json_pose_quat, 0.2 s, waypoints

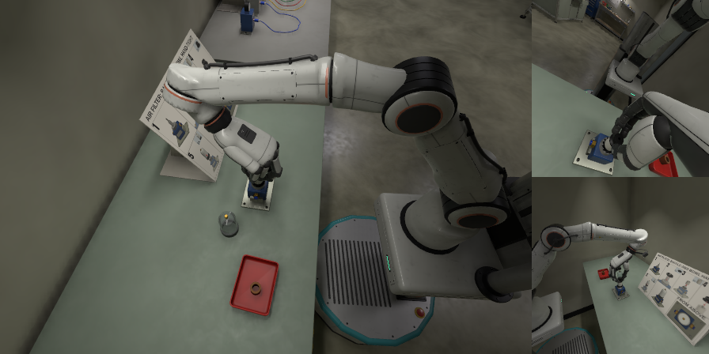R 577 -89 129, -1 0 -100, -96 29 1, 17, tips 17 47 176, 34 82 177, 9 88 178, -14 61 80, -31 60 72. Base. Camera 543 301 722, 2 -53 -85, -100 -5 1
{"arm": {"position": [0.577, -0.089, 0.129], "rotation": [0.005, 0.596, -0.803, -0.004], "gripper": 0.017, "thumb": [0.017, 0.047, 0.176], "index": [0.034, 0.082, 0.177], "middle": [0.009, 0.088, 0.178], "ring": [-0.014, 0.061, 0.080], "little": [-0.031, 0.060, 0.072]}, "base": [0.000, 0.000, 0.000]}

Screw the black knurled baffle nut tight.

{"arm": {"position": [0.577, -0.088, 0.130], "rotation": [0.002, 0.593, -0.805, -0.004], "gripper": 0.002, "thumb": [0.019, 0.050, 0.175], "index": [0.034, 0.081, 0.177], "middle": [0.009, 0.085, 0.178], "ring": [-0.015, 0.061, 0.080], "little": [-0.030, 0.059, 0.073]}}
